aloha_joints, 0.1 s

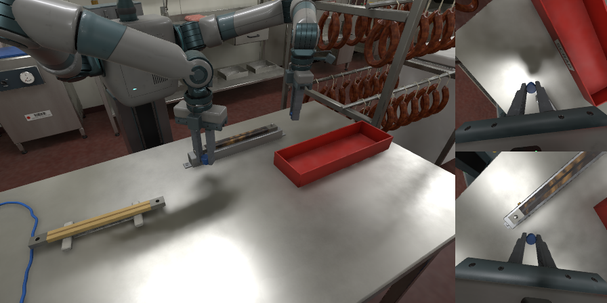R joints 119 15 -122 99 -63 64 -52, 585 -41 61, -1 0 -100, 84 54 0, 25. L joints 113 54 -112 106 -78 83 -76, 584 335 70, 0 0 -100, 82 -57 0, 24. Torso joints 629. Base. Camera 1088 -313 506, -66 46 -60, 60 80 -4
[1.979, 0.936, -1.961, 1.842, -1.355, 1.450, -1.333, 0.19, 2.082, 0.257, -2.135, 1.734, -1.100, 1.122, -0.912, 0.20, 0.629, 0.000, 0.000, 0.000]

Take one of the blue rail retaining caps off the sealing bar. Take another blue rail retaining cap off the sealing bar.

[1.919, 0.960, -1.982, 1.837, -1.416, 1.399, -1.355, 0.00, 2.043, 0.244, -2.173, 1.724, -1.141, 1.070, -0.908, 0.00, 0.630, 0.000, 0.000, 0.000]
